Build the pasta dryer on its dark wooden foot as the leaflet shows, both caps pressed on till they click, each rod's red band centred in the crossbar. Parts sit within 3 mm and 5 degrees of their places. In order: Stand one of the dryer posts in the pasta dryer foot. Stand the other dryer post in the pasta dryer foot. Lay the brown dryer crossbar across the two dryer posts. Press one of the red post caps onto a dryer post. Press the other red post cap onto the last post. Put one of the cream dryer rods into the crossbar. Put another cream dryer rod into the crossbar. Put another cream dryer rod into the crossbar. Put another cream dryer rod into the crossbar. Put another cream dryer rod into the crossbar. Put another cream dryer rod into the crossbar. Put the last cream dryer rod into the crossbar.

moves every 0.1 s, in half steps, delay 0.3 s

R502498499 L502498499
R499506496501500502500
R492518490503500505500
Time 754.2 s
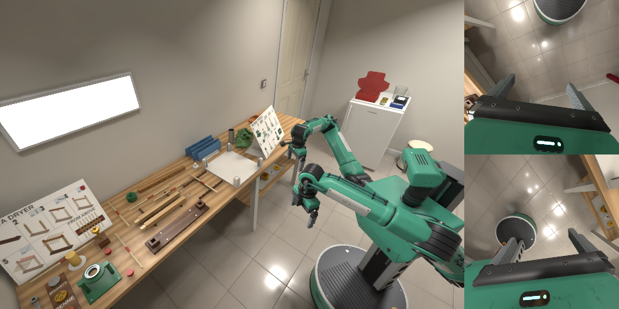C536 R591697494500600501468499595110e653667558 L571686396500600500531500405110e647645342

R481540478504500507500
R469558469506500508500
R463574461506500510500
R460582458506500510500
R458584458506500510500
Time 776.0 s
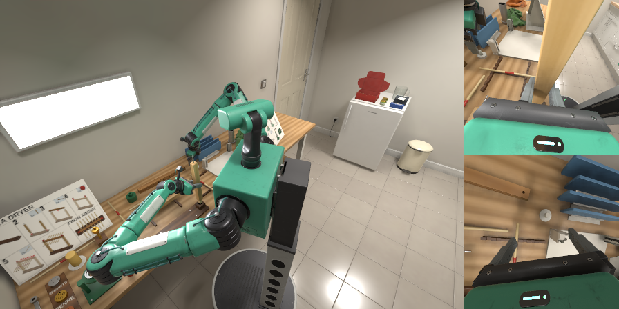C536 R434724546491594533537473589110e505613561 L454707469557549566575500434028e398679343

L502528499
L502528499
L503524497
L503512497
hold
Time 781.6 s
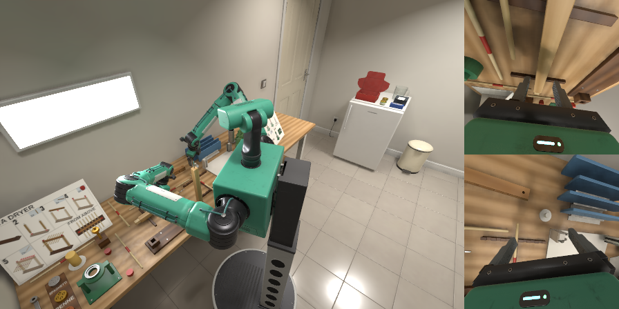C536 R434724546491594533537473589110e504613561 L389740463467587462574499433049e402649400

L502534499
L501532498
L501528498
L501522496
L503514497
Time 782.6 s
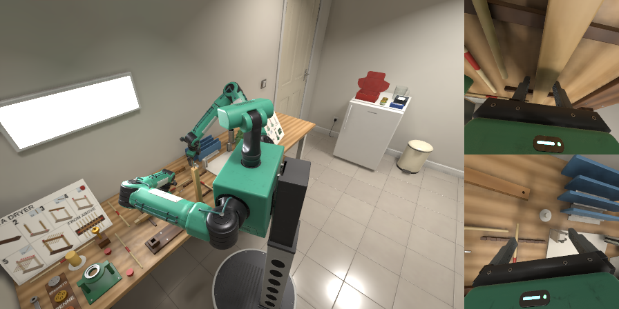C536 R434724546491594533537473589110e504613561 L389754463468587463575500434049e403657402

L501498496500500500472
hold
hold
L501478498
L501458498e499474496
L502440499504500499500e495460486
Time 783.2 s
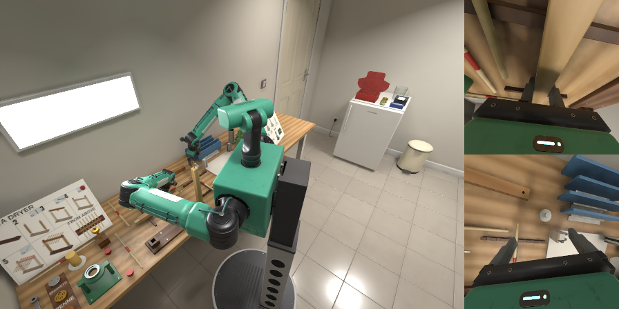C536 R434724546491594533537473589110e504613561 L389753463468587463575500434028e403657402

L505432497508500494500e492460477
L507424496516500486500e484458452
L511426490525500478500
L512422485530500473500
L514422477530500473500
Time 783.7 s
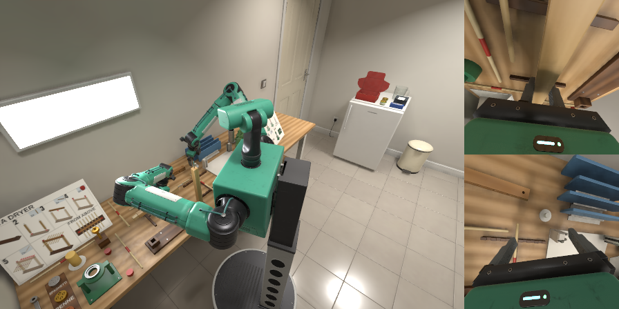C536 R434724546491594532537473589110e505613561 L389741463470589466575500434028e401650399

L516424471530500473500
L518428465530500473500e489488395
L519434462530498473500e494494399
L518438457530498473500
L517446451530500473500
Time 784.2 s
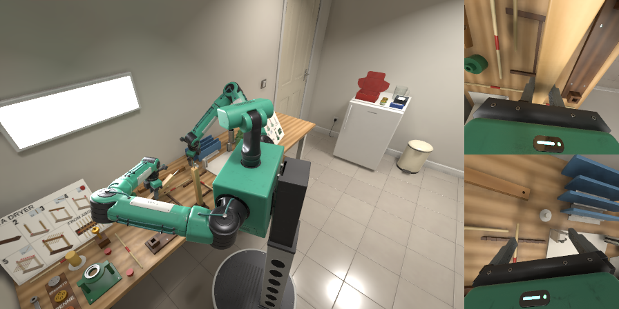C536 R434724546491594533537473589110e504613561 L392722458492599491575500434028e396642375

L515452446530500473500
L516458442530500473500
L517464438531500471500
L517470436532500473500
L516476434532500473500
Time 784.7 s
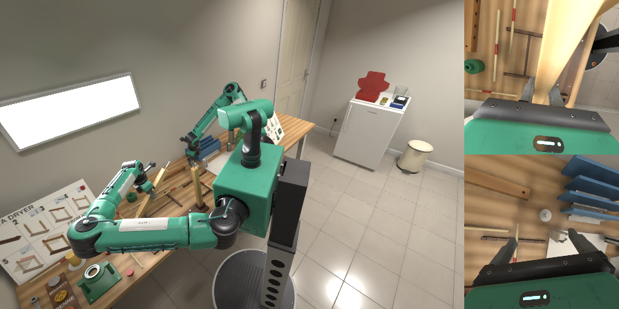C536 R434724546491594533537473589110e505613561 L396706445518596521575500434028e397645340

L514482431530500473500
L515488429530500473500e546538407
L513494429531500475500
L512500431530500475500
L511506437527500476500
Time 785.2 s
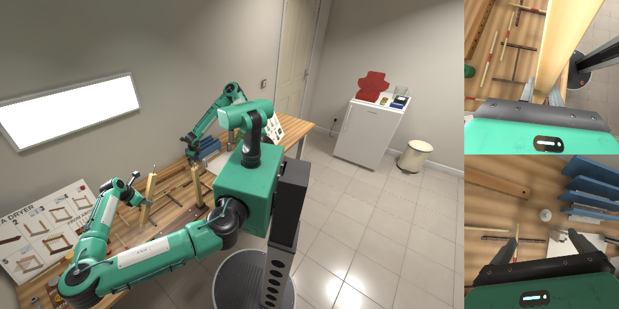C536 R434724546491594533537473589110e505613561 L399701429538582544575500434028e404654318

L508510446524500480500
L507514458521500485500
L506514469516500486500
L505512481511500489500
L505510491508500492500
